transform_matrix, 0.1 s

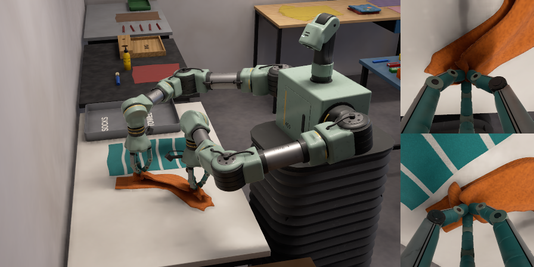R 572 -286 50, -1 0 -100, -28 96 0, 0, tips 0 -6 147, 8 5 148, -7 5 147. L 411 -118 51, 0 0 -100, 31 -95 0, 2, tips 0 7 148, 8 -7 147, -8 -6 148. Base. Camera 823 1191 977, -28 -84 -47, -95 32 -2
right matrix: -0.960 -0.279 -0.005 0.572 -0.279 0.960 -0.001 -0.286 0.005 0.001 -1.000 0.050; gripper: 0.000; thumb: 0.000 -0.006 0.147; index: 0.008 0.005 0.148; middle: -0.007 0.005 0.147
left matrix: 0.950 0.313 0.004 0.411 0.313 -0.950 0.002 -0.118 0.004 -0.001 -1.000 0.051; gripper: 0.002; thumb: 0.000 0.007 0.148; index: 0.008 -0.007 0.147; middle: -0.008 -0.006 0.148
base: 0.000 0.000 0.000

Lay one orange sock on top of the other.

right matrix: -0.961 -0.278 -0.001 0.582 -0.278 0.961 -0.002 -0.278 0.001 -0.001 -1.000 0.029; gripper: 0.027; thumb: 0.000 0.018 0.131; index: -0.022 -0.012 0.123; middle: 0.020 -0.011 0.124
left matrix: 0.950 0.312 0.004 0.420 0.312 -0.950 0.004 -0.110 0.005 -0.002 -1.000 0.029; gripper: 0.028; thumb: 0.000 -0.019 0.131; index: -0.020 0.012 0.124; middle: 0.021 0.012 0.123
